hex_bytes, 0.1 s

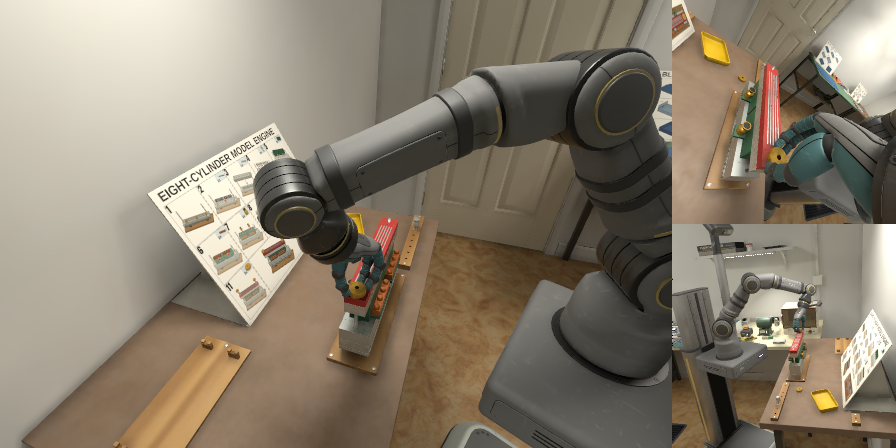R 27 351 372, 0 100 0, 79 0 61, 21, tips 14 22 104, 20 55 105, 5 56 105. Base. Camera 521, -1 54 84, 100 1 0

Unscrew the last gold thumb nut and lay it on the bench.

7FB7FC80180A7FE531EC07FA81F7FD800800800800800800800800800
